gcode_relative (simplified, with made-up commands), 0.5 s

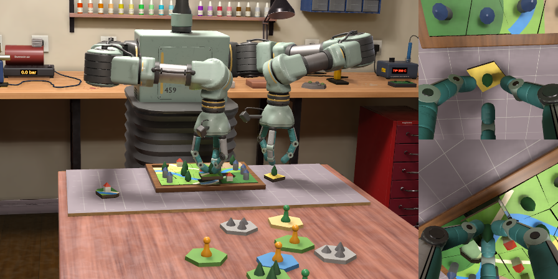R 463 11 811, -1 0 -100, -87 -50 1, 11, tips 0 -14 146, 11 6 146, -12 7 145. L 413 199 818, 0 0 -100, -88 -47 1, 35, tips 0 25 147, 22 -13 146, -22 -13 146. Base. Camera 2166 -372 1299, -95 21 -23, 21 98 3

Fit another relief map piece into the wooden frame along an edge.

T1 G91 G1 X0.5 Y-1.9 Z-0.5 A0.1 B-0.3 C0.0 S0.0
T2 G91 G1 X0.1 Y-1.4 Z0.5 A0.0 B0.0 C0.0 S34.8
